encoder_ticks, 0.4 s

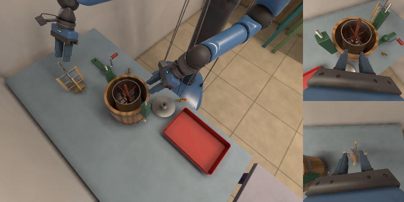R joints 15 19 74 20 -57 147, 673 -307 217, 62 14 -77, 21 -98 0, 35. L joints -11 -8 101 22 -54 145, 503 66 201, 56 -42 -71, -62 -78 -3, 35. Torso joints 822. Base. Camera 748 263 739, -33 -25 -91, -68 73 5
2219,2260,2885,2280,1394,3722,35,1925,1953,3199,2301,1439,3694,35,822,0,0,2048

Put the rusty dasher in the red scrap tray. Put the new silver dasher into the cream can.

2220,2259,2886,2280,1393,3722,35,1902,2027,3119,2404,1534,3645,35,822,0,0,2048
